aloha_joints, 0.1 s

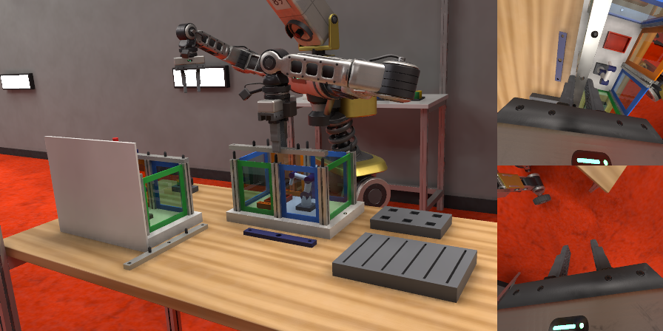R joints 117 74 -89 99 -78 115 -58, 380 -400 316, 0 0 -100, 100 -9 0, 39. L joints 112 85 -97 130 -79 100 -6, 306 328 215, 0 0 -100, -78 -63 0, 19. Torso joints 420. Base. Camera 722 1487 477, -27 -93 -24, -95 29 -7
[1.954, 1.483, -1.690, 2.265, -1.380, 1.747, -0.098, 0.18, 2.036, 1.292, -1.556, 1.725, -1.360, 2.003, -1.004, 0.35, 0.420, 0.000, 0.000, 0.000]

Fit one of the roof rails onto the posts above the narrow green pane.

[1.950, 1.482, -1.692, 2.267, -1.383, 1.743, -0.088, 0.00, 2.036, 1.292, -1.556, 1.725, -1.360, 2.003, -1.004, 0.35, 0.420, 0.000, 0.000, 0.000]
